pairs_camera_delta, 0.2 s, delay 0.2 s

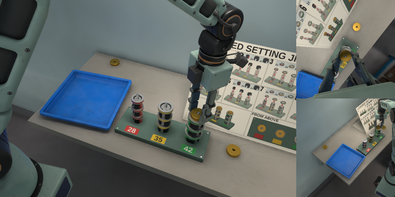R 146 36 689, -1 72 70, 43 63 -64, 42. Base. Camera 653, 2 -72 -70

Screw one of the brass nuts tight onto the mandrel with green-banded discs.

position x=+1 y=-1 z=+0 rotation rx=-0.7 ry=+38.7 rz=+37.8 grip=-9 | base forward=+0 left=+0 turn_left=+0.0
